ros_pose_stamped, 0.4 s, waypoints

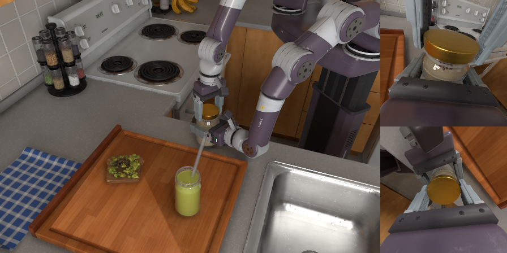R 510 37 127, 1 1 -100, 98 18 1, 72. L 517 15 69, 33 -93 -16, -94 -34 1, 84. Camera 932 818 791, -32 -70 -63, -91 41 0
right_pose: {position: {x: 0.5099, y: 0.0367, z: 0.1270}, orientation: {x: 0.641, y: 0.768, z: 0.005, w: 0.002}}
right_gripper: {position: 0.0723}
left_pose: {position: {x: 0.5175, y: 0.0147, z: 0.0693}, orientation: {x: 0.625, y: -0.437, z: 0.527, w: 0.375}}
left_gripper: {position: 0.0840}

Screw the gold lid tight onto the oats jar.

right_pose: {position: {x: 0.5096, y: 0.0371, z: 0.1270}, orientation: {x: 0.643, y: 0.766, z: 0.004, w: 0.002}}
right_gripper: {position: 0.0843}
left_pose: {position: {x: 0.5172, y: 0.0162, z: 0.0688}, orientation: {x: 0.628, y: -0.436, z: 0.528, w: 0.370}}
left_gripper: {position: 0.0737}
